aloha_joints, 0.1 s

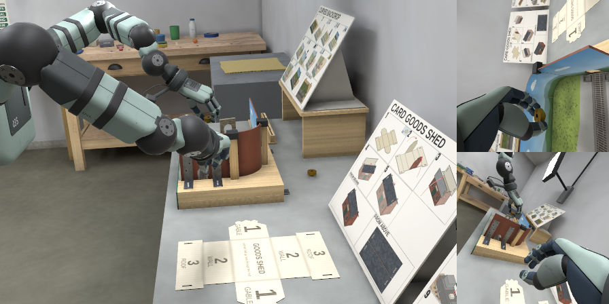R joints 126 34 15 90 -33 -31 -53, 545 -142 189, -7 44 -89, 55 77 34, 12, tips 13 27 104, 20 51 105, 5 52 105, -8 34 55. L joints 120 48 62 117 54 28 -65, 551 215 188, 28 33 -90, -86 50 -9, 19, tips 12 -22 104, 20 -55 105, 5 -53 106, -8 -36 47. Torso joints 781. Base. Camera 544 -1140 590, 4 94 -35, 100 -6 -5
[2.090, 0.831, 1.090, 2.034, 0.947, 0.485, -1.130, 0.24, 0.012, -0.022, 0.104, 0.020, -0.055, 0.105, 0.005, -0.053, 0.106, -0.008, -0.036, 0.047, 2.196, 0.601, 0.255, 1.572, -0.575, -0.549, -0.929, 0.15, 0.013, 0.027, 0.104, 0.020, 0.051, 0.105, 0.005, 0.052, 0.105, -0.008, 0.034, 0.055, 0.781, 0.000, 0.000, 0.000]

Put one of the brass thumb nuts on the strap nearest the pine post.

[2.119, 0.647, 1.129, 1.993, 1.037, 0.449, -0.949, 0.05, 0.013, -0.034, 0.102, 0.019, -0.050, 0.104, 0.005, -0.047, 0.103, -0.008, -0.036, 0.046, 2.197, 0.602, 0.254, 1.574, -0.575, -0.549, -0.929, 0.15, 0.013, 0.027, 0.104, 0.020, 0.051, 0.105, 0.005, 0.052, 0.105, -0.008, 0.034, 0.055, 0.781, 0.000, 0.000, 0.000]
